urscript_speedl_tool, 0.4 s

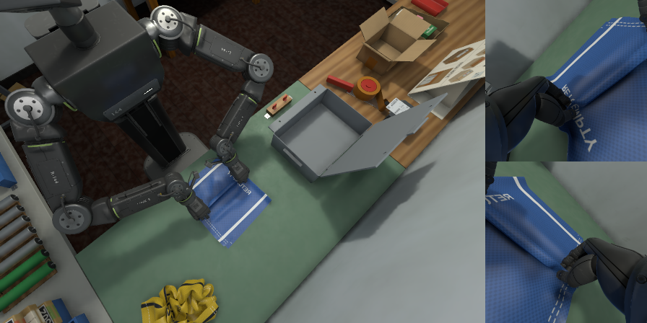R -155 930 139, 1 100 -1, 70 -2 -71, 1, tips 15 32 104, 17 45 105, 3 46 105, -11 41 102, -23 42 92. L -22 930 267, 1 100 -1, -70 1 72, 1, tips 15 -31 104, 18 -44 105, 3 -44 104, -11 -40 103, -23 -41 92. Base. Camera 951, 0 94 35, 100 1 0

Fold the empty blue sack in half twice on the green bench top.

speedl(in_tool([0.005, -0.028, -0.170, 0.22, 0.03, 0.04]), a=5) # right
rq_move(255) # right
set_thumb([0.000, 0.000, 0.000]) # right
set_index([0.000, 0.000, 0.000]) # right
set_middle([0.000, 0.000, 0.000]) # right
set_ring([0.000, 0.000, 0.000]) # right
set_little([0.000, 0.000, 0.000]) # right
speedl(in_tool([0.000, 0.047, -0.220, -0.39, 0.01, 0.05]), a=5) # left
rq_move(255) # left
set_thumb([0.000, 0.000, 0.000]) # left
set_index([0.000, 0.000, 0.000]) # left
set_middle([0.000, 0.000, 0.000]) # left
set_ring([0.000, 0.000, 0.000]) # left
set_little([0.000, 0.000, 0.000]) # left
set_base([0.000, 0.000, 0.000])
